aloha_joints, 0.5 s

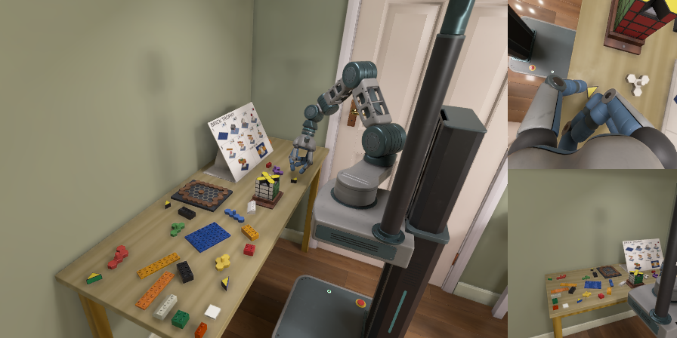R joints 108 -68 35 110 -33 45 14, 331 -243 68, 6 45 -89, 85 -49 -19, 34, tips 0 -26 157, -23 0 97, 0 27 157, 14 0 131. Torso joints 578. Base. Camera 29 944 701, 35 -81 -47, -91 -42 4
[1.886, -1.190, 0.606, 1.924, -0.579, 0.790, 0.246, 0.21, 0.000, -0.026, 0.157, -0.023, 0.000, 0.097, 0.000, 0.027, 0.157, 0.014, 0.000, 0.131, 0.578, 0.000, 0.000, 0.000]

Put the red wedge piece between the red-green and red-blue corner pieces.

[1.914, -1.243, 0.683, 1.912, -0.548, 0.724, 0.220, 0.21, 0.000, -0.027, 0.157, -0.023, 0.000, 0.098, 0.000, 0.027, 0.157, 0.017, 0.000, 0.129, 0.577, 0.000, 0.000, 0.000]
